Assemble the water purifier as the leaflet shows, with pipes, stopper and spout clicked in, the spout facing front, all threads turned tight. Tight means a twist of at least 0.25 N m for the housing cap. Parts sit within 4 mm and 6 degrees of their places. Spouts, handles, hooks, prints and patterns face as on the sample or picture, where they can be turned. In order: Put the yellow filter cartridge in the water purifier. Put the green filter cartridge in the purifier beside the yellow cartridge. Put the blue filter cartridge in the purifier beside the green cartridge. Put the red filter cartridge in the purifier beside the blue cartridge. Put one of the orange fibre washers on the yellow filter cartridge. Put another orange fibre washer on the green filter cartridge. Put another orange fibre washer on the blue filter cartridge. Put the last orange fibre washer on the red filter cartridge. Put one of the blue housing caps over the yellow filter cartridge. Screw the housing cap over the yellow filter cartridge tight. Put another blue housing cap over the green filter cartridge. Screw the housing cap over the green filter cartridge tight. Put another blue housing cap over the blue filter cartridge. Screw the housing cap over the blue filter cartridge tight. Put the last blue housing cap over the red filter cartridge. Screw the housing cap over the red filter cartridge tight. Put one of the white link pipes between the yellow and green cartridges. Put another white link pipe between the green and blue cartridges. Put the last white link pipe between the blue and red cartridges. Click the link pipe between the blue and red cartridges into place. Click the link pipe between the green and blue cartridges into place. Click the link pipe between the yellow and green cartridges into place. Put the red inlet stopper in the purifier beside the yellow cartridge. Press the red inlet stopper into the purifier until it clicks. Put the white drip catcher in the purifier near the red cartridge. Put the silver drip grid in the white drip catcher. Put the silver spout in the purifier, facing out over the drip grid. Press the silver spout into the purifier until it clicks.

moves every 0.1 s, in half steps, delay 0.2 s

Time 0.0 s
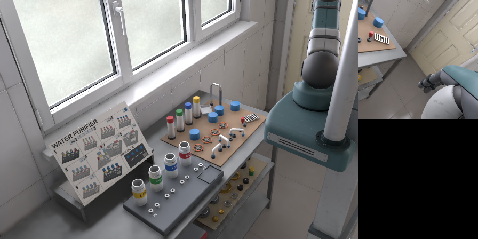C535 R623732550500600500533500594096t515488623i521606624m504606625e631601562

hold
R500502500
R500508500e500510500
R500518500e500518500
R500526500e499526498
R500534500e499534498
R500542500e500542500
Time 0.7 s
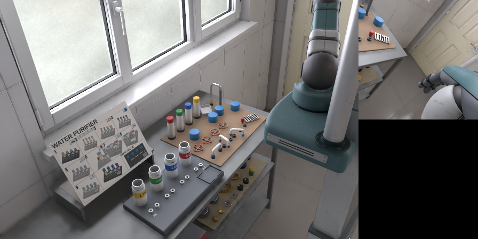C535 R623734551500600500533500594096t515488623i521606624m504606625e631603562

R500548500e501550502
R500552500e502554504
R500546500e501548502
R500540500e500540500
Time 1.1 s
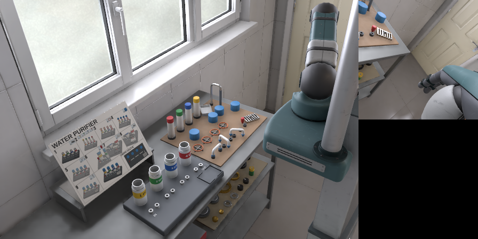C535 R623743551500600500533500594096t515488623i521606624m504606625e631613562

R500538500e500538500
R500536500e500536500
R500536500e500536500
R500540500e500540500
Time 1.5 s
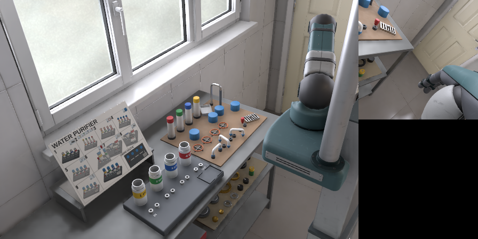C535 R623753550500600500533500594096t515488623i521606624m504606625e631623562

R500538500e500538500
R500536500e500536500
R500536500e500536500
R500538500e500538500
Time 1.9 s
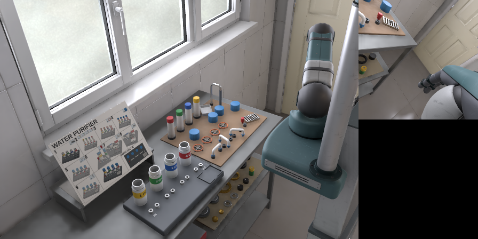C535 R623761550500600500533500594096t515488623i521606624m504606625e631631562

R500536500e500538500
R500534500e500534500
R500534500e500534500
R500534500e500534500
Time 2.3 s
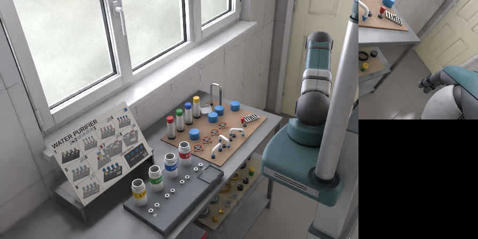C535 R623770550500600500533500594096t515488623i521606624m504606625e631639562

R500532500e499532498
R500536500e499534498
R500542500e500542500
R500540500e500542500
